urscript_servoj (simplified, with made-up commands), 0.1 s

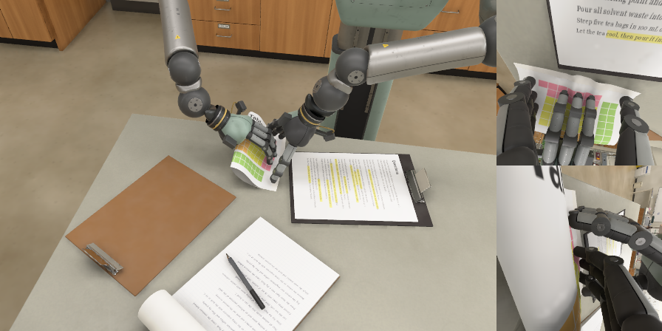R joints 76 73 -99 99 -44 39 32, 468 -261 25, -1 78 -62, 0 62 78, 0, tips 0 -9 146, 23 0 145, 0 7 148, -23 -2 145. L joints 87 -5 -100 80 -52 3 3, 471 -244 31, -2 -47 -88, 99 13 -10, 126, tips 0 75 146, 23 -74 147, 0 -74 147, -23 -74 147. Torso joints 779. Camera 1222 -184 781, -68 -12 -73, -17 99 0
right: servoj([1.3343, 1.2691, -1.7338, 1.7286, -0.7647, 0.6742, 0.5595])
right: rq_move(255)
right: set_thumb([0.000, -0.009, 0.146])
right: set_index([0.023, 0.000, 0.145])
right: set_middle([0.000, 0.007, 0.148])
right: set_ring([-0.023, -0.002, 0.145])
left: servoj([1.5107, -0.0791, -1.7474, 1.3876, -0.8997, 0.0441, 0.0553])
left: rq_move(0)
left: set_thumb([0.000, 0.075, 0.146])
left: set_index([0.023, -0.074, 0.147])
left: set_middle([0.000, -0.074, 0.147])
left: set_ring([-0.023, -0.074, 0.147])
set_torso([0.779])

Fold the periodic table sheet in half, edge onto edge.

right: servoj([1.3341, 1.2684, -1.7336, 1.7294, -0.7647, 0.6726, 0.5609])
right: rq_move(254)
right: set_thumb([0.000, 0.001, 0.142])
right: set_middle([0.000, -0.003, 0.145])
left: servoj([1.4983, -0.0886, -1.7554, 1.3723, -0.8909, 0.0400, 0.0475])
left: set_thumb([0.000, 0.076, 0.145])
